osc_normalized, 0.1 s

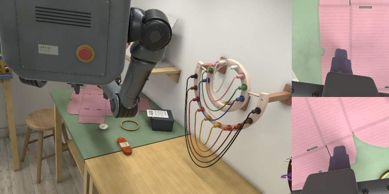R 540 -135 66, 34 -5 -94, -13 -99 0, 0. L 656 80 65, 34 -4 -94, -14 -99 0, 0. Base. Camera -748 -139 722, 90 -13 -42, -8 -99 13

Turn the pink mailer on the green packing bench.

[0.002, 0.012, -0.116, 0.000, 0.000, 0.000, 0.99, 0.001, 0.011, -0.118, 0.000, 0.000, 0.000, 1.00, 0.000, 0.000, 0.000]
